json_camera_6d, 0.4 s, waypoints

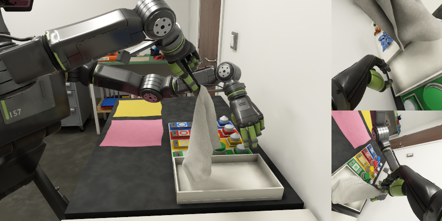R 73 -64 616, 56 75 34, -4 -39 92, 0, tips 14 39 126, 25 49 125, 7 52 127, -10 41 60, -21 41 54. L 251 96 727, 31 87 39, -6 -39 92, 23, tips 15 -29 124, 24 -66 125, 6 -67 125, -10 -40 66, -22 -39 59. Base. Camera 494, -2 -92 -38
{"right": {"position": [0.073, -0.064, 0.616], "rotation": [-0.826, 0.531, 0.190, -0.036, -0.385, 0.922], "gripper": 0.000, "thumb": [0.014, 0.039, 0.126], "index": [0.025, 0.049, 0.125], "middle": [0.007, 0.052, 0.127], "ring": [-0.010, 0.041, 0.060], "little": [-0.021, 0.041, 0.054]}, "left": {"position": [0.251, 0.096, 0.727], "rotation": [-0.950, 0.305, 0.067, -0.061, -0.391, 0.918], "gripper": 0.023, "thumb": [0.015, -0.029, 0.124], "index": [0.024, -0.066, 0.125], "middle": [0.006, -0.067, 0.125], "ring": [-0.010, -0.040, 0.066], "little": [-0.022, -0.039, 0.059]}, "base": [0.000, 0.000, 0.000]}

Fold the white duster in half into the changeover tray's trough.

{"right": {"position": [0.054, -0.070, 0.616], "rotation": [-0.826, 0.531, 0.190, -0.036, -0.385, 0.922], "gripper": 0.000, "thumb": [0.015, 0.049, 0.123], "index": [0.023, 0.044, 0.123], "middle": [0.007, 0.047, 0.124], "ring": [-0.010, 0.042, 0.059], "little": [-0.021, 0.041, 0.054]}, "left": {"position": [0.211, 0.075, 0.716], "rotation": [-0.989, 0.128, -0.070, -0.115, -0.389, 0.914], "gripper": 0.016, "thumb": [0.015, -0.035, 0.123], "index": [0.024, -0.062, 0.125], "middle": [0.006, -0.063, 0.125], "ring": [-0.010, -0.040, 0.064], "little": [-0.021, -0.040, 0.058]}, "base": [0.000, 0.000, 0.000]}
